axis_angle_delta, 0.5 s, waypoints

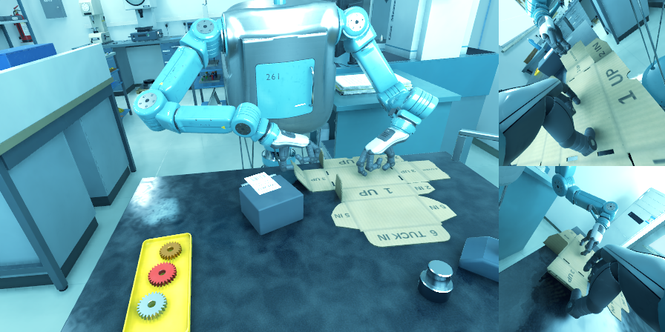R 407 -23 49, 3 24 -97, 10 96 24, 27, tips 17 17 107, 16 75 108, 6 43 75. L 421 194 6, 1 -1 -100, -21 98 -1, 37, tips 15 -11 113, 15 -83 114, 6 -43 75. Base. Camera 1129 -250 477, -87 9 -48, 15 99 -8

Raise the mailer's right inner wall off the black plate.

right position: -0.1 -0.8 -0.2; rotation: 0.99 0.06 0.12 1.4; gripper: 2.3; thumb: -0.1 0.3 -0.1; index: 0.0 0.0 0.0; middle: 0.0 0.0 0.0
left position: 0.1 0.1 -1.2; rotation: 0.84 0.49 0.23 1.7; gripper: 4.3; thumb: 0.0 -0.1 0.0; index: -0.3 -1.3 0.3; middle: 0.0 -0.1 0.0
base: 0.0 0.0 0.0
